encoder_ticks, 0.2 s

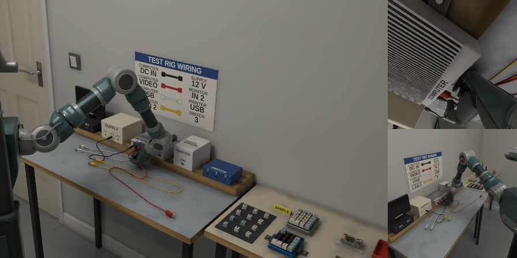R joints 155 51 115 98 57 66 -150, 339 -515 57, 83 55 -6, -8 1 -100, 11, tips 18 28 106, 18 66 108, 6 43 74, -10 40 66, -21 39 60. Torso joints 592. Base. Camera -1357 -277 903, 88 -27 -39, -27 -96 5
3816,2628,3358,3158,2691,2798,346,11,18,28,106,18,66,108,6,43,74,-10,40,66,-21,39,60,592,0,0,2048

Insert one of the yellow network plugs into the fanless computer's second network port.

3817,2628,3355,3157,2690,2800,344,11,18,28,106,17,65,108,6,44,74,-10,40,66,-21,39,60,592,0,0,2048
